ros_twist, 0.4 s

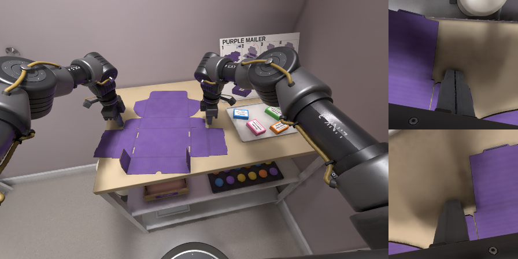R 661 -111 853, -1 -1 -100, -100 4 1, 0. L 677 300 853, -1 0 -100, 100 -5 -1, 0. Base. Head -4 49. Camera 131 -5 1409, 66 -4 -75, -7 -100 0

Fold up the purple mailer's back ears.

right_twist: {linear: {x: 0.000, y: 0.022, z: -0.010}, angular: {x: 0.00, y: 0.00, z: 0.00}}
right_gripper: {position: 0.000}
left_twist: {linear: {x: -0.002, y: -0.023, z: -0.011}, angular: {x: 0.00, y: 0.00, z: 0.00}}
left_gripper: {position: 0.005}
cmd_vel: {linear: {x: 0.000, y: 0.000}, angular: {z: 0.000}}
head: {pan: 0.00, tilt: 0.00}
